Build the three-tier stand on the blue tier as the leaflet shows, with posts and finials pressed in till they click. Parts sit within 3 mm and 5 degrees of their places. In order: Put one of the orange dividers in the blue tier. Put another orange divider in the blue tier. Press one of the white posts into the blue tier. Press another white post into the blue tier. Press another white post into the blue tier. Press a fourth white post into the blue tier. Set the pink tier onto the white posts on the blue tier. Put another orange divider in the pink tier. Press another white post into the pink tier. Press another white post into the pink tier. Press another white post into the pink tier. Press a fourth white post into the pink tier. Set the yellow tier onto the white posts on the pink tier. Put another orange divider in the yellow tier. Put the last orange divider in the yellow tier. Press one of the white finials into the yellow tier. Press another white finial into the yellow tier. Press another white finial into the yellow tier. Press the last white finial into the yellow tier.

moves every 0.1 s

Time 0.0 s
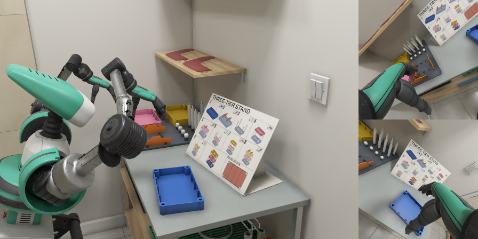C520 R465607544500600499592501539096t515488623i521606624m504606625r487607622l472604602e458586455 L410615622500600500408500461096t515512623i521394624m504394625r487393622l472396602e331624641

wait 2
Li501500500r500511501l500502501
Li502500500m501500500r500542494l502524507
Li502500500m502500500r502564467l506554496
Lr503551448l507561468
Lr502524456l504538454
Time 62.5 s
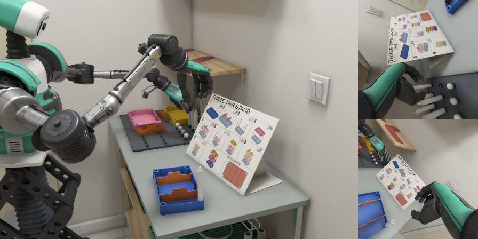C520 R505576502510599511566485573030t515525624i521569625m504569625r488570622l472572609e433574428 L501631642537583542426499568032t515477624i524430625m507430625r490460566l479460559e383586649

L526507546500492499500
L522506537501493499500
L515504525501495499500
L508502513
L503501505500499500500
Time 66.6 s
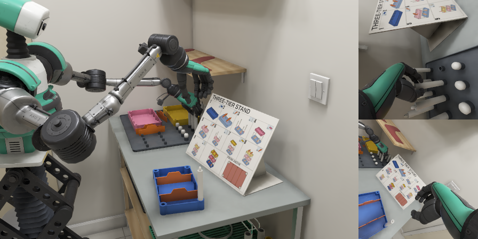C520 R505576502510599511566485573030t515525624i521569625m504569625r488570622l472572609e433574428 L513644662534582545420500560012t515468624i524441626m506440625r490460564l479460557e398592639

Lr500500497l501500498
Lm500505498l501499498
Lr500500497l500499498
hold
L500499500t500492498r500499498l500500498
L500497500
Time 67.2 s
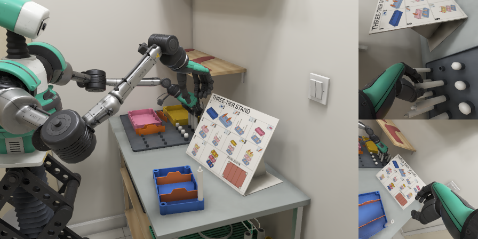C520 R505576502510599511566485573030t515525624i521569625m504569625r488570622l472572609e433574428 L513644662534582545420500560012t515468624i523441626m506441625r490460559l479459554e398592639

L499492499
L499488497r499499499l500499499
L496485490
L492483479
L487481468500500501500
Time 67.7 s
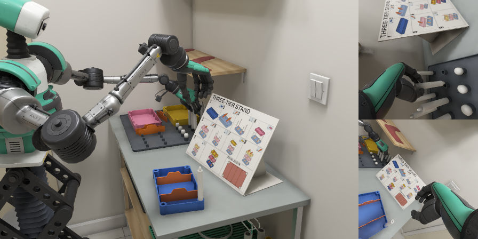C520 R505576502510599511566485573030t515525624i521569625m504569625r488570622l472572609e433574428 L511637656535582545420500560012t515468624i523442626m506441625r490458558l478459552e395591642

L484480459
L482481455e484492511
L482481453499500501500
L483481453
L483482452499499501500
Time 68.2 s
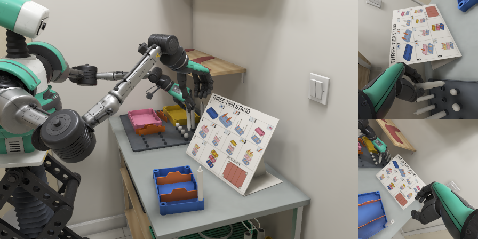C520 R505576502510599511566485573030t515525624i521569625m504569625r488570622l472572609e433574428 L502628632534583544420500561012t515468624i523442626m506441625r490458558l478459552e387588646

L483481453
L482481452
L484484452499500501500
L488489451
L494498450
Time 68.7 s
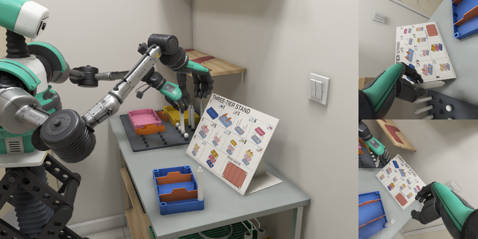C520 R505576502510599511566485573030t515525624i521569625m504569625r488570622l472572609e433574428 L495620607533584544420500560012t515468624i523442626m506441625r490458558l478459552e388589645

L500506448500500501500
L503512448500500502500
L504514448
L505515448499499501500e526515472
L505515447e525513470
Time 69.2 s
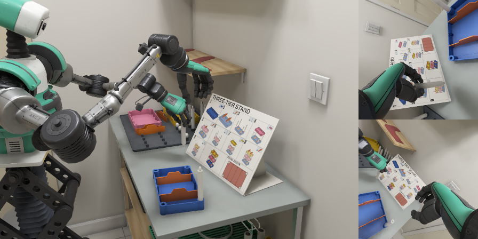C520 R505576502510599511566485573030t515525624i521569625m504569625r488570622l472572609e433574428 L497627581531585543419499559012t515468624i523442626m506441625r490458558l478459552e401597633

L504515448
L504514450
L503512458500500501500
L502508470
L501504483
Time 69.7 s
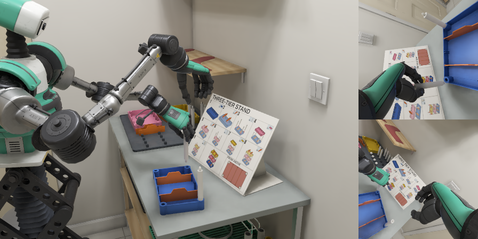C520 R505576501510599511566485573030t515525624i521569625m504569625r488570622l472572609e433574428 L499633560530585543419498559012t515468624i523442626m506441625r490458558l478459552e411603618

hold
L500500499
hold
hold
hold
L500502499499500499500
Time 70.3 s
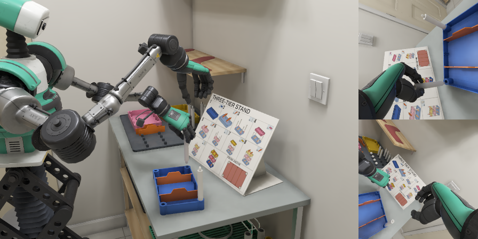C520 R505576502510599511566485573030t515525624i521569625m504569625r488570622l472572609e433574428 L499633559530585543419498559012t515468624i523442626m506441625r490458558l478459552e412603617

L500504499
L499505499500500498500
L499504499
L500503499500500499500
hold
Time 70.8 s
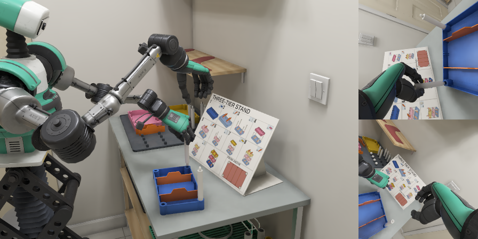C520 R505576502510599511566485573030t515525624i521569625m504569625r488570622l472572609e433574428 L499635558532585543419501559012t515468624i523442626m506441625r490458558l478459552e411604617

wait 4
L500500500
L500501500
L499503499501500501500
L499504499
L500503500500500500500
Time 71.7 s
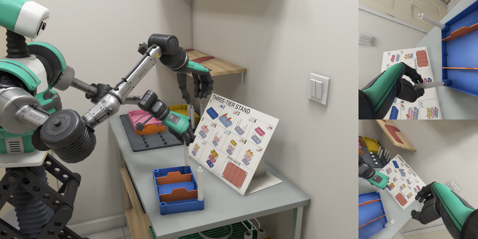C520 R505576502510599511566485573030t515525624i521569625m504569625r488570622l472572609e433574428 L499636558531585543419499559012t515468624i523442626m506441625r490458558l478459552e411605616

L500504500
L500504500
hold
Lt499492498m500504499r500499499
hold
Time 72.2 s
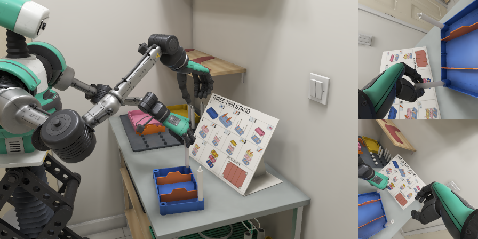C520 R505576502510599511566485573030t515525624i521569625m504569625r488570622l472572609e433574428 L499638558531585543419500559012t515468624i523442626m506441625r490458558l478459552e410605616

hold
hold
L500503501t501487496i499506497m500506497
L500506501t502481493i499510496m499509495
L499507500t502480493m499510496
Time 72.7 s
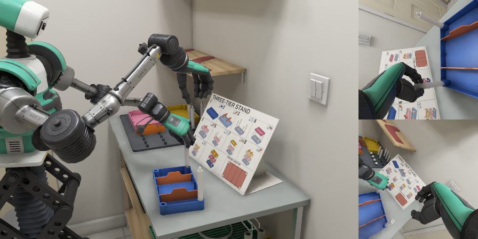C520 R505576502510599511566485573030t515525624i521569625m504569625r488570622l472572609e433574428 L499639558531585543419500559011t514467624i524442625m506441625r490457557l478458552e410605616

L499505500t502480493r500500499l500500499
L500505500m500510496
L500507500
L499509500r500499499
L499511500
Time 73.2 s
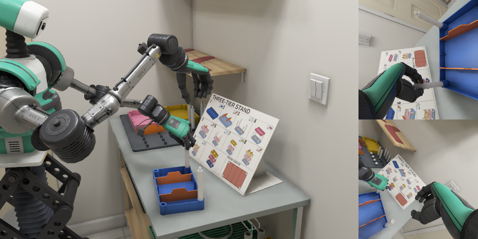C520 R505576502510599511566485573030t515525624i521569625m504569625r488570622l472572609e433574428 L499641558532584543419501559009t513467624i524444625m506441626r490457556l478458551e410606616

L499512501
L499513502
Lt506480493i498506498m500511495
L500510502
L500505502
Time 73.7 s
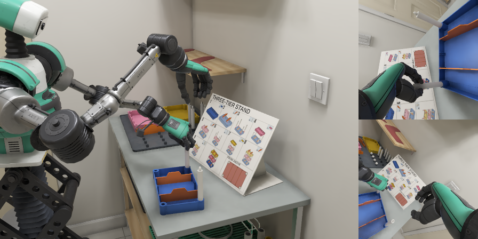C520 R505576501510599511566485573030t515525624i521569625m504569625r488570622l472572609e433574428 L499641558533584543419501559009t512467624i523444624m507440626r490457556l478458551e409607616

L500499502
L500496501t505481493i498508497m499511495
L500494501
L500493500
L500494500t502487496i499506498m500508496
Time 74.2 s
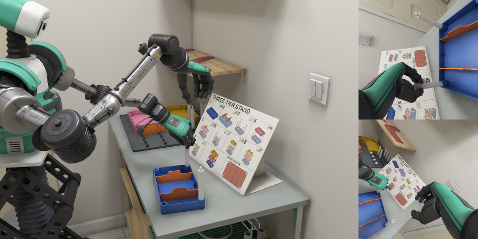C520 R505576502510599511566485573030t515525624i521569625m504569625r488570622l472572609e433574428 L499639558531585543419500559009t513466624i523444625m506440626r490457556l478458551e410606616

L500496500t502486496m500509496
L500498500t502487496
Lm499509496
hold
hold
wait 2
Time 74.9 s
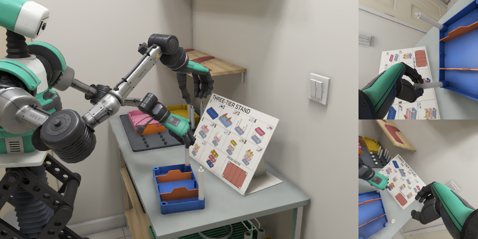C520 R505576502510599511566485573030t515525624i521569625m504569625r488570622l472572609e433574428 L499639558531585543419500559010t513467624i524444625m506440626r490457556l478458551e410606616

L500502500t501493498i499503499m500504498
L500504500t501500500i500500501m500501500
L499504500t500501500i500499500m500499500
Lt500501500i500498500m500498500
Lt500502499i500497499m500498499
